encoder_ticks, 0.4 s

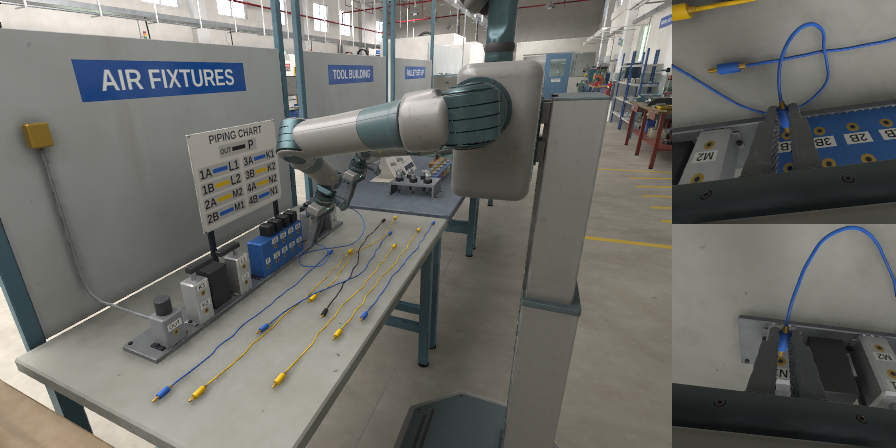R joints 46 54 -56 101 -127 75 -139, 654 -390 944, 35 0 -94, 2 100 1, 13. L joints 84 -3 -120 78 -114 59 -85, 654 -98 894, 34 0 -94, -1 100 0, 13. Torso joints 857. Base. Camera -47 1017 1448, 44 -83 -35, -89 -45 -5
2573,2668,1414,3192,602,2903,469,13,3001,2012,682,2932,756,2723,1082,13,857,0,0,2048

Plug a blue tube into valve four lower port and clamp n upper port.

2580,2650,1409,3157,603,2890,440,0,2980,2003,678,2880,757,2700,1047,0,857,0,0,2048
